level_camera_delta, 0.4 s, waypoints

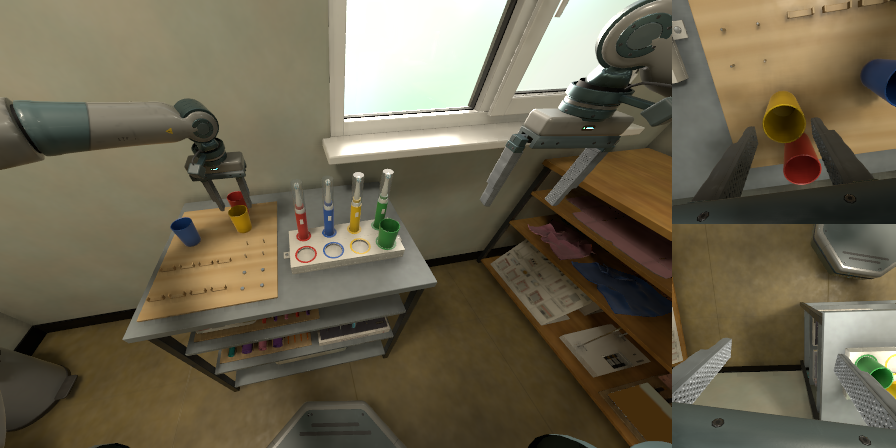R 380 285 366, 0 100 0, -100 0 -1, 128. L -305 432 526, -3 99 14, -98 -1 -19, 67. Base. Camera 1324, 0 70 71, 100 0 0

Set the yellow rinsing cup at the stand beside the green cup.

R500500500500500500500 L499527500500500500500 B499500500
